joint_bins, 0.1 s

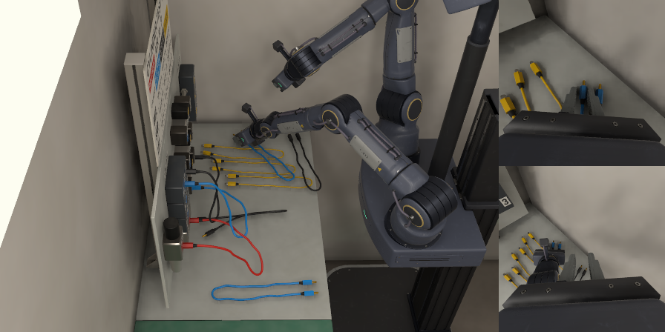R joints -38 10 -24 115 -62 69 81, 420 -312 283, 26 -60 -76, -68 -67 30, 23. L joints -52 90 -18 54 14 7 -9, 552 -342 17, 49 -52 -70, -73 -69 0, 21. Torso joints 570. Base. Camera 554 1254 1466, -2 -71 -71, -100 2 0

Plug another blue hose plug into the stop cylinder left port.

128 128 128 128 128 128 128 54 128 128 128 128 128 128 128 0 128 128 128 128
